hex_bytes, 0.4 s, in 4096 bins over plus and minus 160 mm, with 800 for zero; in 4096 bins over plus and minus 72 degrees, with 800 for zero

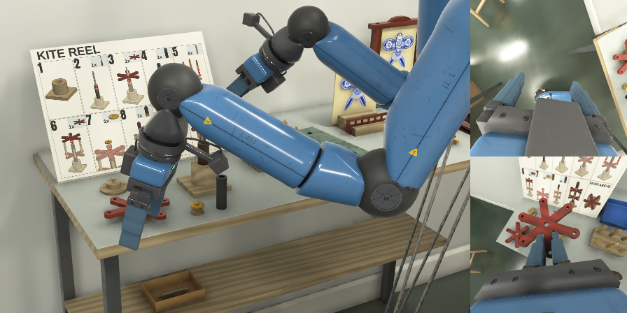R -3 447 1339, -61 71 35, 50 0 86, 17. L -136 521 949, -26 97 5, 19 0 98, 94. Base. Camera 675, 0 40 92, 100 -1 0

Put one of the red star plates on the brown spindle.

8CF8B58ED7F57FF809FEA800800800800800800000800800800
